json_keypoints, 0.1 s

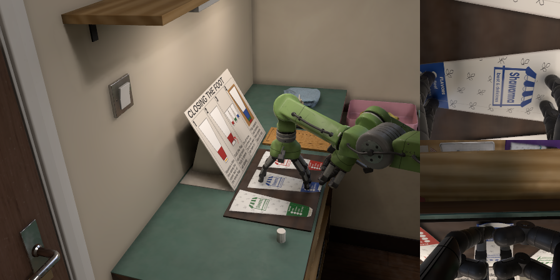R 448 -83 808, 50 0 -86, 0 100 0, 0, tips 1 0 147, 18 11 108, -18 11 108, -18 -11 109. L 567 -79 800, 1 0 -100, 100 -1 1, 126, tips 18 74 146, 18 -74 147, -18 -74 146, -18 74 147. Base. Camera 345 1086 1572, 33 -82 -46, -94 -34 -6
{"right": {"points": [387.3, -83.2, 912.1, 447.6, -93.1, 808.3, 447.6, -73.1, 808.4], "thumb": [0.6, -0.2, 147.1], "index": [18.4, 11.1, 108.1], "middle": [-18.4, 11.1, 108.3], "ring": [-18.4, -11.4, 108.8]}, "left": {"points": [565.4, -79.5, 920.0, 639.6, -79.9, 800.7, 493.5, -79.1, 799.3], "thumb": [18.3, 73.7, 146.2], "index": [18.4, -74.1, 146.6], "middle": [-18.4, -74.2, 146.4], "ring": [-18.4, 73.7, 146.6]}, "base": [0.0, 0.0, 0.000]}

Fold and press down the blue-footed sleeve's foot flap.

{"right": {"points": [391.0, -84.9, 907.2, 451.3, -95.0, 803.4, 451.3, -75.0, 803.4], "thumb": [-0.1, 0.4, 146.5], "index": [18.4, 11.0, 107.9], "middle": [-18.4, 11.2, 108.5], "ring": [-18.4, -10.9, 108.4]}, "left": {"points": [563.7, -79.1, 916.2, 639.4, -79.2, 797.8, 493.3, -78.4, 794.6], "thumb": [18.0, 73.7, 146.3], "index": [18.4, -71.4, 147.6], "middle": [-18.4, -69.8, 148.1], "ring": [-18.4, 74.2, 147.0]}, "base": [0.0, 0.1, 0.000]}
